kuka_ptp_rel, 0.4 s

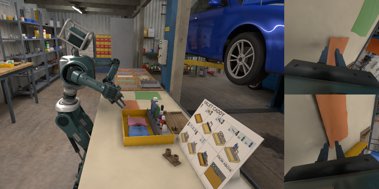R joints 74 39 -105 136 26 -90 12, 389 -119 46, 63 -1 -78, 78 1 63, 22. L joints 91 26 -120 133 -146 85 30, 386 84 46, 62 0 -78, 78 0 62, 22. Torso joints 406. Base. Camera 306 -1448 588, 17 93 -31, 99 -16 4

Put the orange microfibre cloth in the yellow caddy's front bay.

R: PTP_REL {A1 0.29, A2 -0.81, A3 4.66, A4 -1.95, A5 8.08, A6 -0.39, A7 2.04}
R: GRIP(40.2)
L: PTP_REL {A1 3.38, A2 3.39, A3 2.31, A4 -0.34, A5 8.82, A6 -4.96, A7 -5.27}
L: GRIP(36.3)
SET_torso({t1 3.9})
